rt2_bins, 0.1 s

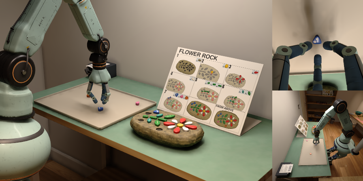R 391 -3 57, 0 -1 -100, 82 -57 0, 28, tips 0 -22 147, 19 11 147, -19 11 147. Base. Camera -817 -1281 753, 70 62 -35, 66 -75 0

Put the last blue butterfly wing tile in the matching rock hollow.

0 128 129 126 128 128 128 206 128 128 128 128 128 128 128 128 128 128 128 128
